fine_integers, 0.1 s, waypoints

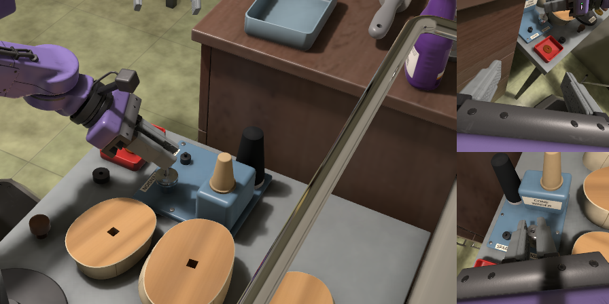R 559 87 89, 65 44 -62, 56 -83 0, 16. L 351 322 158, 58 -59 -56, -64 -76 14, 94. Camera 1088 -497 838, -42 59 -68, 78 62 6
55904,8737,8854,-24962,-7676,-12153,1564,35076,32156,15829,23272,-7515,11428,9400

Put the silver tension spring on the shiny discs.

55909,8754,7839,-24978,-7636,-12187,51,35071,32142,15843,23271,-7516,11429,9400
